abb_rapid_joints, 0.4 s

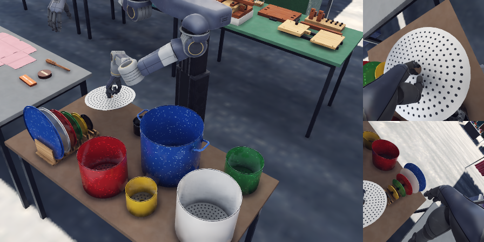R joints 88 97 -65 91 112 -89 -26, 404 -404 575, -12 -8 -99, 81 57 -14, 96, tips 15 -12 123, 21 106 124, 4 106 125, -13 107 122, -28 104 102. L joints -31 64 -100 68 59 -71 49, 239 -185 196, -20 45 -87, -50 72 48, 30, tips 23 -76 100, 26 -128 111, 4 -114 124, -10 -38 59, -21 -37 54. Torso joints 724. Base. Camera 1007 1223 1345, -50 -58 -64, -78 62 5
T_ROB_R: MoveAbsJ [88.2,97.4,-64.8,90.8,111.8,-89.1,-26.0], vmax, fine, tool0;
T_ROB_R: g_MoveTo 96.0;
T_ROB_R: Set_thumb [14.9,-12.0,123.1];
T_ROB_R: Set_index [21.1,105.6,124.2];
T_ROB_R: Set_middle [4.0,106.3,125.3];
T_ROB_R: Set_ring [-12.5,106.7,121.6];
T_ROB_R: Set_little [-28.1,104.4,102.2];
T_ROB_L: MoveAbsJ [-30.8,64.1,-99.5,68.2,58.8,-70.7,49.3], vmax, fine, tool0;
T_ROB_L: g_MoveTo 30.1;
T_ROB_L: Set_thumb [23.4,-75.7,100.1];
T_ROB_L: Set_index [25.7,-127.8,111.2];
T_ROB_L: Set_middle [4.4,-113.8,124.2];
T_ROB_L: Set_ring [-9.9,-37.6,59.0];
T_ROB_L: Set_little [-21.0,-37.5,54.1];
Set_torso [724.4];
Set_base [0.0,0.0,0.0];

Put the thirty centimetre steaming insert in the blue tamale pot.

T_ROB_R: MoveAbsJ [88.3,97.4,-64.8,90.8,111.9,-89.1,-26.0], vmax, fine, tool0;
T_ROB_L: MoveAbsJ [-15.2,69.9,-98.7,89.0,60.9,-80.6,57.9], vmax, fine, tool0;
T_ROB_L: g_MoveTo 29.4;
T_ROB_L: Set_thumb [23.2,-76.5,99.9];
T_ROB_L: Set_index [28.5,-140.5,100.1];
T_ROB_L: Set_middle [-1.0,-102.0,127.5];
T_ROB_L: Set_ring [-10.1,-38.2,58.8];
T_ROB_L: Set_little [-20.4,-37.5,54.2];
Set_base [0.1,0.0,0.0];
